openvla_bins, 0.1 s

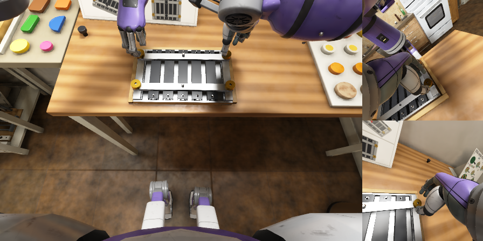R 137 -214 469, 0 36 93, 53 -79 31, 36, tips 15 21 124, 24 73 125, 6 73 125, -10 40 66. L -127 -218 470, 0 36 93, 12 -93 36, 36, tips 15 -21 124, 24 -72 125, 6 -72 125, -10 -40 66. Base. Head 0 69. Camera 434, 0 -36 -93

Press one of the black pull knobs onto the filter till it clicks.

128 128 128 128 128 128 97 128 128 128 128 128 128 128 128 128 128 128 128 128 128 128 128 128 128 96 128 128 128 128 128 128 128 128 128 128 128 128 128 128 128 128 128
